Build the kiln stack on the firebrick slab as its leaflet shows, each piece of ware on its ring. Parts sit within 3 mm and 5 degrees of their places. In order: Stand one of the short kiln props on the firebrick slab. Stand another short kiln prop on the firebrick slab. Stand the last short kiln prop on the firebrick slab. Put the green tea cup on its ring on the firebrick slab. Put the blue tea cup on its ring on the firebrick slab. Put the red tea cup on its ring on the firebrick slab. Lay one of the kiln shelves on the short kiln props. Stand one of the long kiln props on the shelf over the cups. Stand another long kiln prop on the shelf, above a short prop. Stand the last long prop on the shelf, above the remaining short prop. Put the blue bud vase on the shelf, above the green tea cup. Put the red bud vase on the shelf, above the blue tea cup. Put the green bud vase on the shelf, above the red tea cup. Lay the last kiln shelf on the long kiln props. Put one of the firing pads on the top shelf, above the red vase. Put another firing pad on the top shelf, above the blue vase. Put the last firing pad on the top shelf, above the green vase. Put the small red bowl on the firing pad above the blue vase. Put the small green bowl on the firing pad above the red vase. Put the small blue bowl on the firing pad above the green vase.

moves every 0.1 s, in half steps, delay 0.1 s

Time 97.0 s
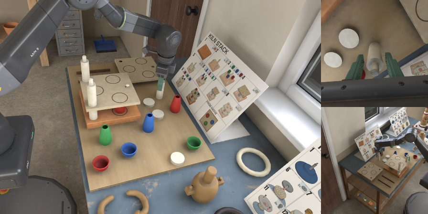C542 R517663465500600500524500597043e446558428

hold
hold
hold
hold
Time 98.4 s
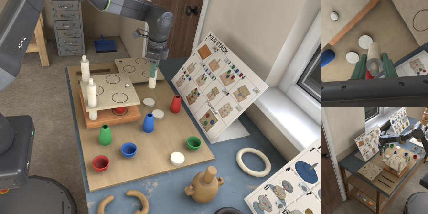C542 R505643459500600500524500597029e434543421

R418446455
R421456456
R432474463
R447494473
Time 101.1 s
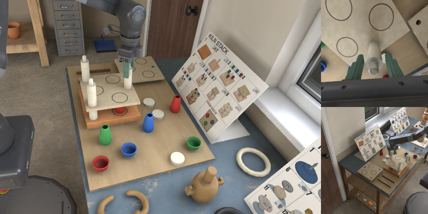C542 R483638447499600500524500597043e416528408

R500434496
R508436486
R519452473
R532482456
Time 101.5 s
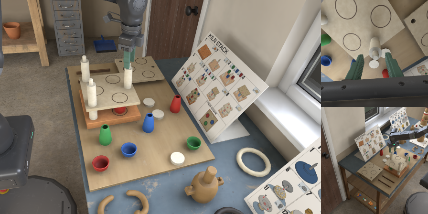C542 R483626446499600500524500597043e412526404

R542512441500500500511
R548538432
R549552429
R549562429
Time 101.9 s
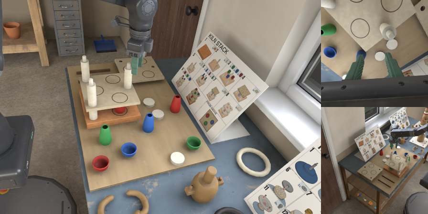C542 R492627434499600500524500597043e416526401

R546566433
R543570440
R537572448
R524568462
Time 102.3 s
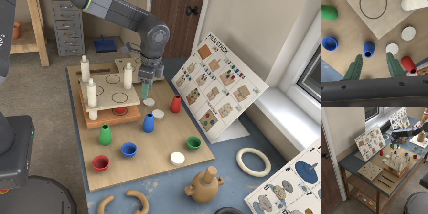C542 R503642420499600501524500597054e428531400

R513558478
R506540490
R500524496
R497510499
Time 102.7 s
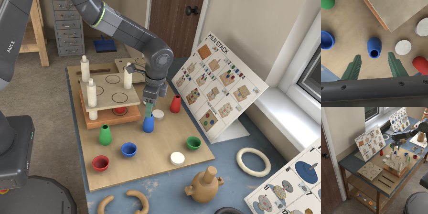C542 R507655414499600500524500597054e437537401

hold
hold
hold
R500506500
R500516500
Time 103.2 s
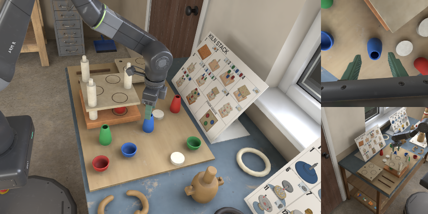C542 R507656414499600500524500597054e437537401

R500530500502500499500
R497540499
R497542499
R497536499
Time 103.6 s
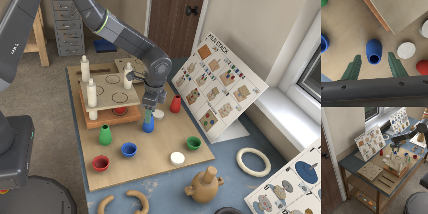C542 R507662414500600501524499597054e441540402

R497526499
R497516499
hold
hold
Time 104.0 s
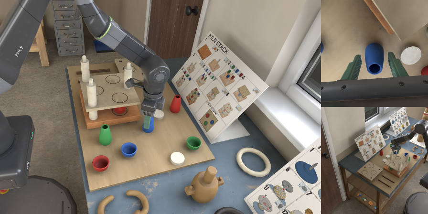C542 R507669414500600501524499597054e444542404

R499498498500500500475
hold
hold
hold
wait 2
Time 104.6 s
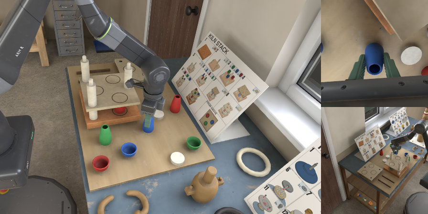C542 R507669414500600501524499597035e444543404

R498496501
R498488501500500500494
R499474498
R499450498
R499428498
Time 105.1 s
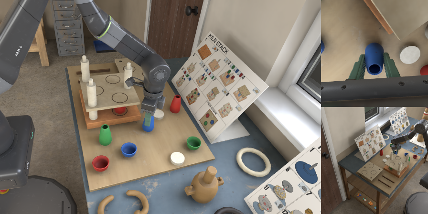C542 R507666414500600501524499597034e442541403

R497410499
R497400499
R500394500
R498396501
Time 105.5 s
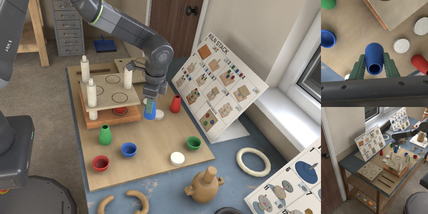C542 R507648414500600501524499597034e433534399

R491400508
R480406517
R463420536
R447436552
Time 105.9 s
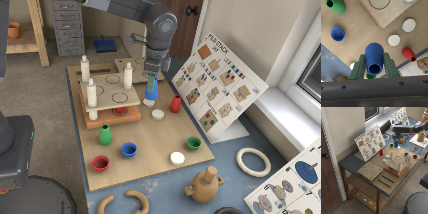C542 R505626416500600501524499597034e423528396

R436454565
R432466570
R429474572
R427480573
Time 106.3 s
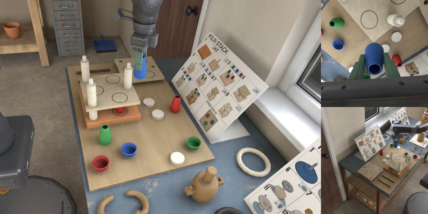C542 R492615430500600500524500597034e412524397

R427484573
R429490572
R433506567
R439524562
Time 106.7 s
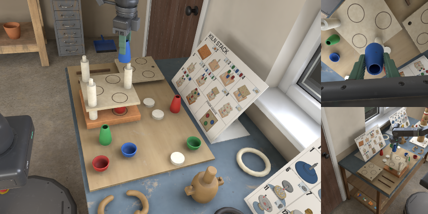C542 R477612446500600500524500597034e404522399

R455546545
R472566528
R488582512
R497588502
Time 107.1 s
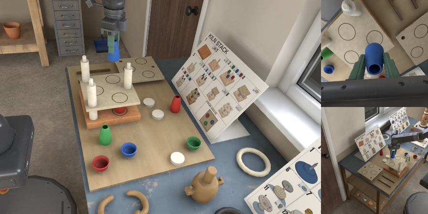C542 R467622457500600500524500597034e402523404

R499578498
R500562496
R498540497
R499522498
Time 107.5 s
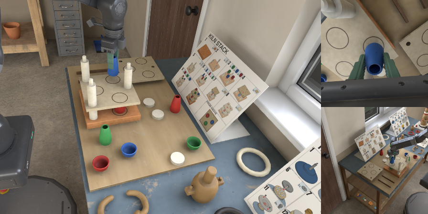C542 R466639457499600501524500597034e408526410

R499508498
hold
hold
R498504497
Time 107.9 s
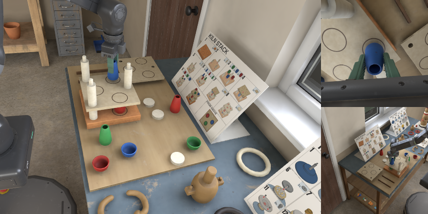C542 R466642457500600501524499597034e409527412

R499508494
R500508496
R499506498500500500517
hold
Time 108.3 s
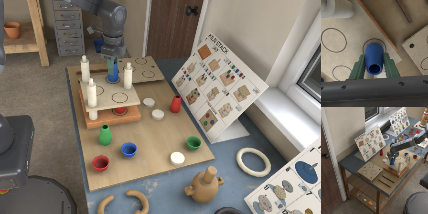C542 R466644457500600501524500597034e409527412

hold
hold
R499496498
R499486498
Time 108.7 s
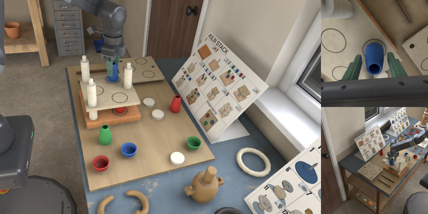C542 R466644457500600501524500597051e409528412

R498472497
R498450497
R501428497
R503414498
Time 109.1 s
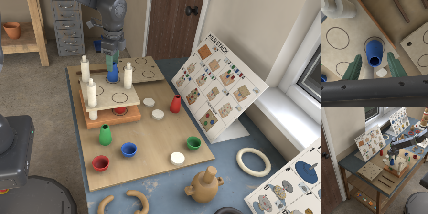C542 R466636457500600501524500597051e407526410

R510414497
R531430493
R554454489
R577484485
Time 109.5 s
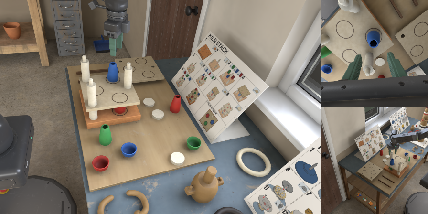C542 R471620456500600501523499597051e404523404

R594506482500500500503
R601524482
R599530483
R599534483
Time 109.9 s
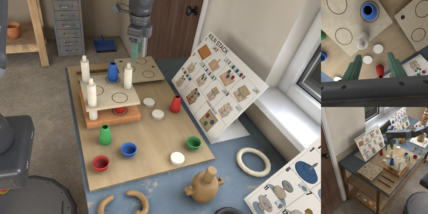C542 R492622453499600501524500597054e416528408

R598534482
R598534482
R597536483499500498500
R592544483
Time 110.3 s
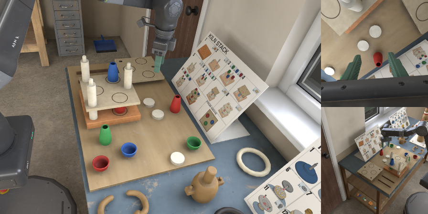C542 R514630449499600501524500597054e432538413

R584554485
R571566486
R554574489
R533570492
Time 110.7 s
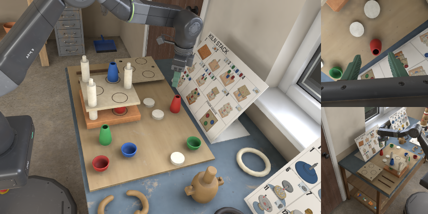C542 R531643446499600500524500597054e448551416

R514560496
R502542499
R499524498
R499510498
